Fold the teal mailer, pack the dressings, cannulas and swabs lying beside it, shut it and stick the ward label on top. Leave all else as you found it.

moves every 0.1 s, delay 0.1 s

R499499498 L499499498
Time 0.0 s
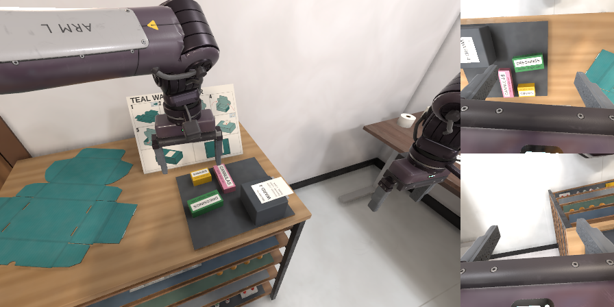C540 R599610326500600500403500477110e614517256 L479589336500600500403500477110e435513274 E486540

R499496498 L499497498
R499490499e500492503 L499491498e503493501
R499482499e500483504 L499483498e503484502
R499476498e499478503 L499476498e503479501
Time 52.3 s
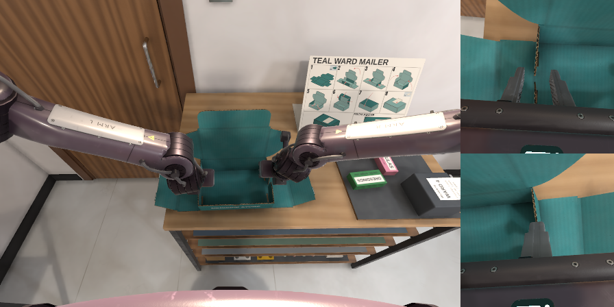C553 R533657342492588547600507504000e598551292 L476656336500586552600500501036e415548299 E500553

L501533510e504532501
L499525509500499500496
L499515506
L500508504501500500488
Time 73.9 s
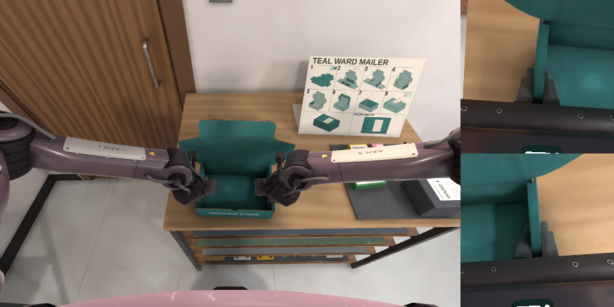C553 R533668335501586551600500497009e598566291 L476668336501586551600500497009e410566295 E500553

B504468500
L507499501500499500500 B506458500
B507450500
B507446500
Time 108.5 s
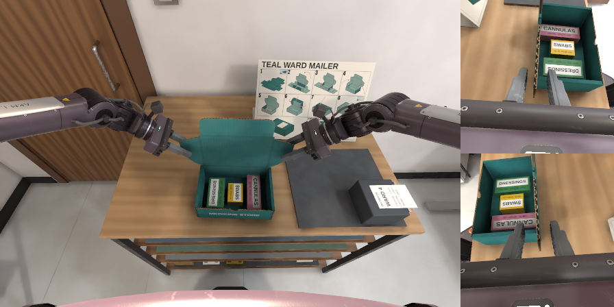C553 R540635346424565502503500600029e616554275 L470635348576564497496500400020e392551283 E500553

hold
L500499498
hold
hold
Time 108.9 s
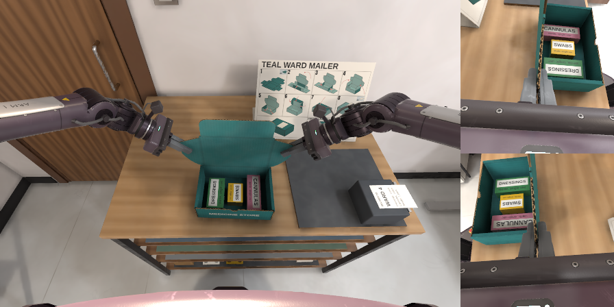C553 R540635345424564502503500600003e616554275 L470635348576564497496500400002e392551283 E500553

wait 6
R499499498
hold
hold
hold
R499499497500510500500 L500500497500490500500
R498499495500520500500 L501500496500480500500
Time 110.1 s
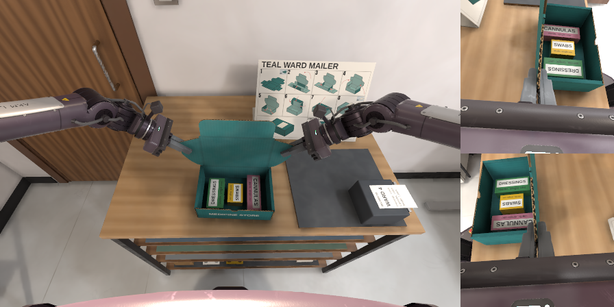C554 R540635345424564502503500600002e616554275 L470635348576564497496500400002e392550283 E500553

R497500491500527500500 L502500491501473500500
R496500490500532500500 L503500490501468500500
R494500491500535500500 L505500489500465500500
R493500492500536500500 L506500490500464500500
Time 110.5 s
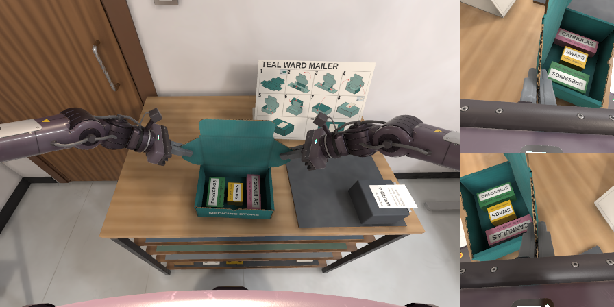C553 R539635343431565532542500591002e625557262 L471635346571565527535501406002e381554271 E500553

R492500492500535500500e501504497 L508500492500464499500
R491500493500535500500e496504511 L509500493500464499500
R490500495500535500500 L509501494500466500500e515508522
R491501495499533500500 L509501494500468500500
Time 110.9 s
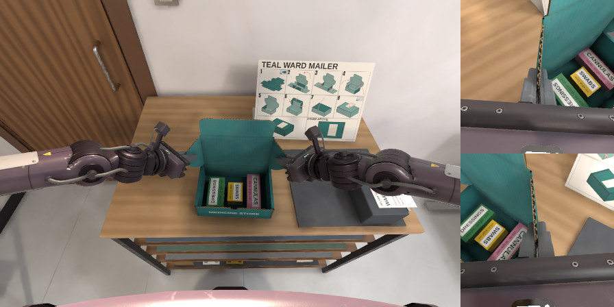C553 R537635341454565561579499561002e626559259 L473635343550564558575501434002e379558268 E500553

R492500497499527500500 L508501495500472500500
R493501498500523500500 L507501497500477500500
R493501498500520500500 L506501497500480500500
R494500499500516500500 L505501498500484500500
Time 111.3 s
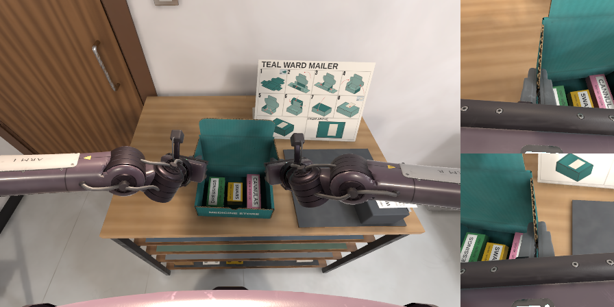C553 R533635339490565576599500513002e617565273 L477635341515564575598500480002e389564280 E500553

R495500500500513500500 L505501499500487500500
R494499500500511500500 L505501499500488500500
R495499500500508500524 L504500499500492500524
R496499499500499500500e496494508 L502500499500501500500e502493505
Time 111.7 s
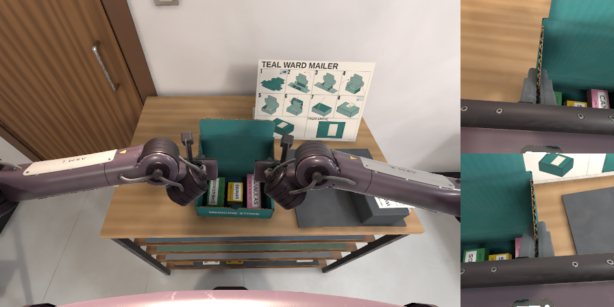C553 R531635339507564576600500491002e605586277 L479635341498564577600500503002e401582284 E500553

R500500498500492500500e518445517 L499501498500508500500e485455511
R503500499499488500500 L497501499499512500500
R506500499499486500500 L495500499499514500500
R505498498500485500500 L495498498500516500500
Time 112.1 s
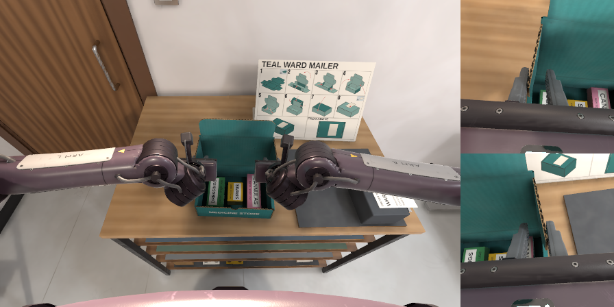C553 R531635338502565576600500498027e609573280 L478635341504564577600500495026e397571285 E500553

R505498498500483500500 L495498498500517500500
R506499500499475500500 L494499501499524500500
R509499502500468501500 L492499503500532499500
R512498500501466501500 L489498501501534499500
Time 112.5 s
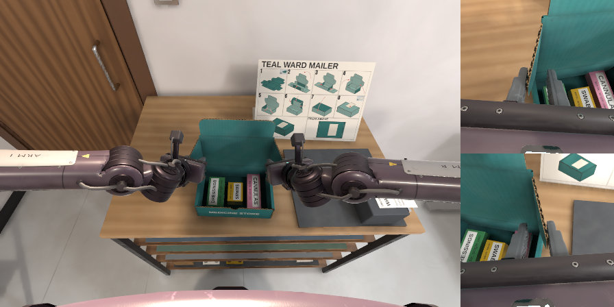C553 R534635339480566573596499527026e620558271 L476635341525565572594501467026e386557278 E500553

R515499496501467501500 L485498496501532499500
R519500490500468501500 L479499491500531500500
R523500488499468500516 L475500490499532500516
R522500500499468500500 L478501501499533500500
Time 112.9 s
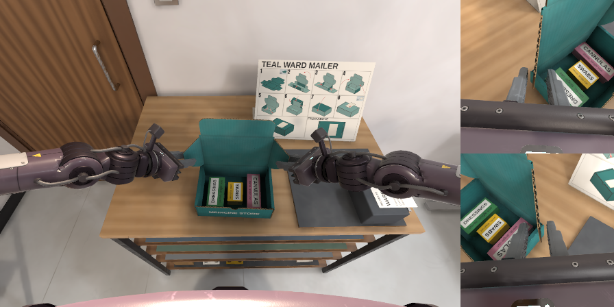C553 R539635338450564558576500565026e628555254 L471635341554564555571501430026e377553263 E500553

R519501515499468500524 L483501516499532500524
R509501526499468500500 L493501526499532500500
R499501527499470500500 L503500527499530500500
R491499516500480500500 L511499515500520500500
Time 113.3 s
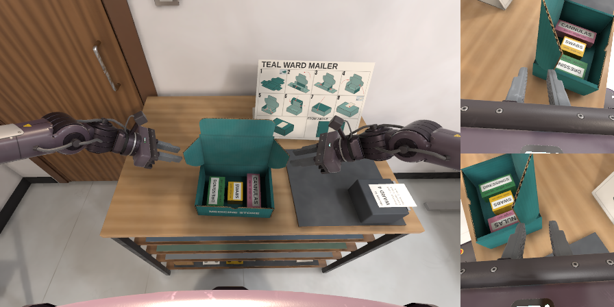C553 R548635343427564523530500595040e625553263 L462635346574564518523501403034e381551272 E500553

R485497502500490500500 L515497501500510500500
R482496490500493500500e490496516 L517497489500507500500
R480497487501493500500 L519497486501507500500
R478500490500495500500 L520499489500505500500
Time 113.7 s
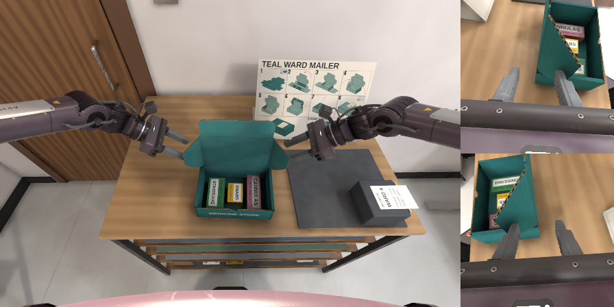C554 R542635345424564505508501600050e617551273 L468635348577564500501500400050e390549280 E500553

R478501494 L522501492
R478501497 L522501496
R479500500500501500492 L521500498500500500492
R480499501 L519499499
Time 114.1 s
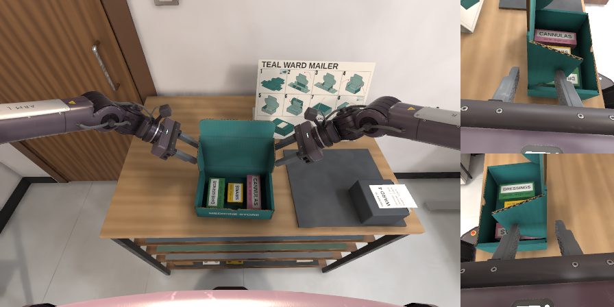C553 R533635343424564502503501600050e615551277 L477635345576564497496500400050e393550284 E500553

R484498502501500500481 L516499500500499500481
R486499503 L514499503
R488499504500500500483 L512499504501500500477
R491500504 L508499504
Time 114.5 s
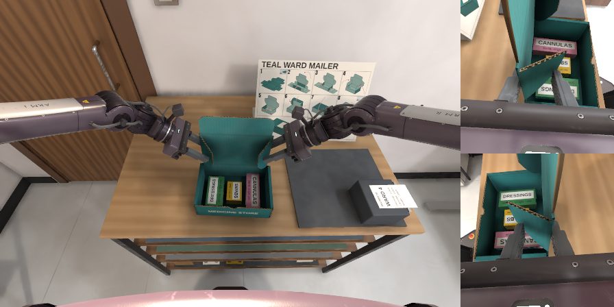C553 R526635344424565502503500600032e612552280 L484635346576565497496500400034e396551287 E500553

R495500503500500500490 L504500503500500500490
R498499501501500500485 L502499501500500500490
R499499499 L501499499500499500492
hold
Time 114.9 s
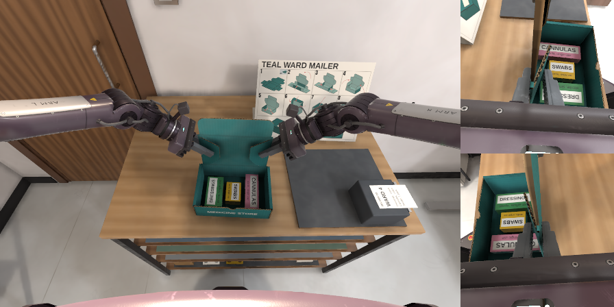C554 R523635346424565502503500600012e610552282 L487635347576565497496500400016e398551289 E500553

hold
hold
L500499499500500500497
hold
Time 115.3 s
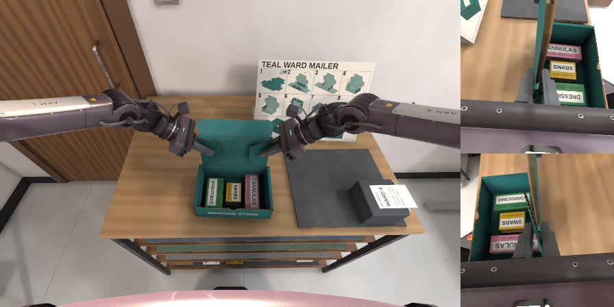C554 R523635346424565502503500600012e610552282 L487635347576565497497500400009e398551288 E500553

hold
hold
L500499499500500500518
hold
hold
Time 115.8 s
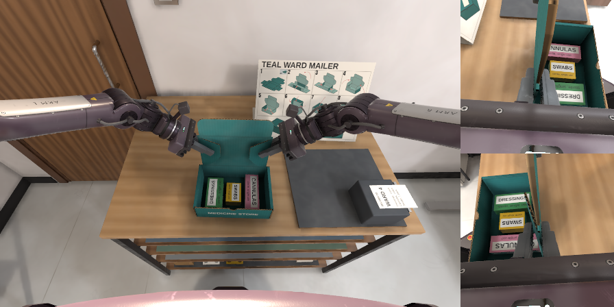C554 R523635346424565502503500600012e610553282 L487635347576565496496500400008e398551289 E500553

hold
hold
hold
hold
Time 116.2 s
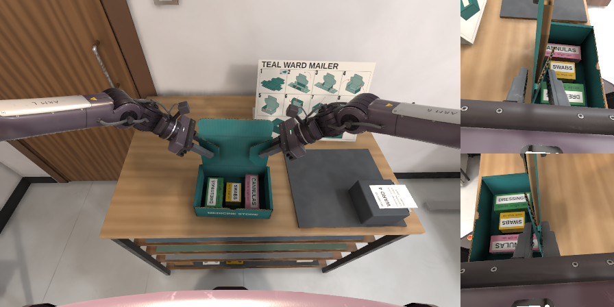C553 R523635346424565502503500600012e610553282 L487635347576565497496500400026e398551289 E500553

hold
L488496498
L468490497501500501500
L456481499501500504517
L458470501500500509500
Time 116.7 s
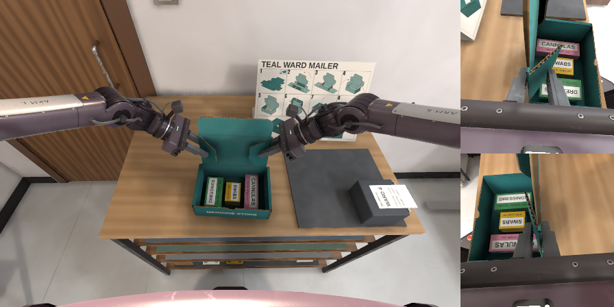C554 R523635346424564502503500600012e610552282 L480633347576565497496500400026e394549286 E500553

L470463507500500513500e503470497
L485461515501501516500e517469508
L500463523501501518500e532469519
L515467528500500517500e546470526
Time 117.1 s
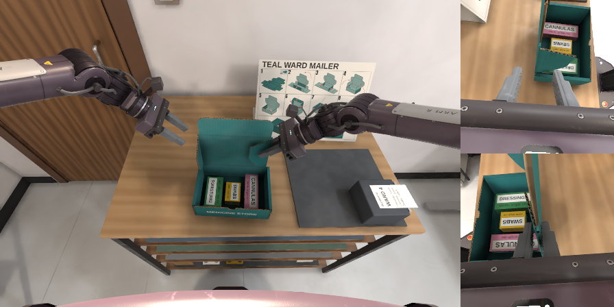C553 R523635346424565502503500600012e611553282 L467619351563578498496501400043e395537283 E500553

R501499500500500501494 L529475524500500514500
R501499499500501500494 L542484513500500511500
R501499498500501500494 L550492503500500509500
R500499498500500500500 L555495498500500507500
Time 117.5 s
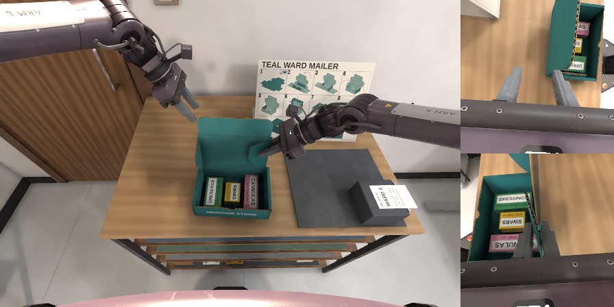C554 R523635346424564503504500600009e610553282 L478608361545589497496499400043e413526292 E500553

L557497496500500506500
L556497496500500506500
L542498492500500505500
L519500484
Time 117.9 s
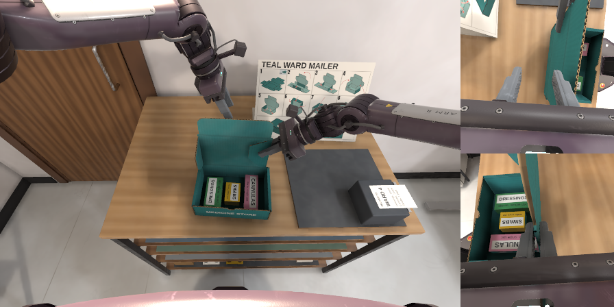C554 R523635346424564503504500600007e610553282 L503607360535593497496498400043e434525298 E500553

L501501481
L494502481
L496504482
R500499500 L498507483
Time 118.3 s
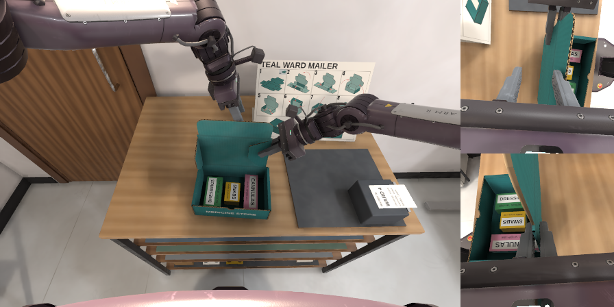C553 R523635346424564502503500600007e610553282 L508607354534594497496499400043e433524298 E500553

L499510484
L499514485
L499516488
L499519490
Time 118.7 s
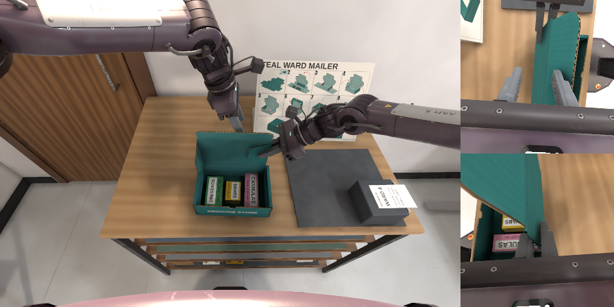C553 R523636345424565502502500600008e610553283 L508610348534594498496499400043e430525298 E500553

L499520493
L498519495
L498517496501500500497
L498515496
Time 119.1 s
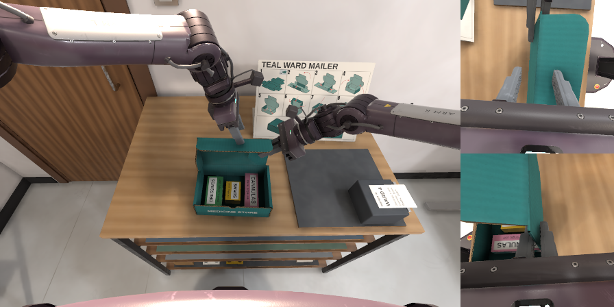C553 R523635346423564502503500600008e610553283 L508616345534594496496498400043e429527299 E500553

L499512497
L499508498
hold
hold
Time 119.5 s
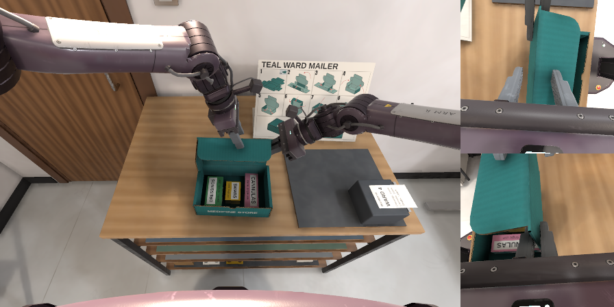C553 R523635346424564502503500600008e610553283 L508619345534594497496498400040e428529299 E500553

hold
hold
R500498499499501500518
hold
hold
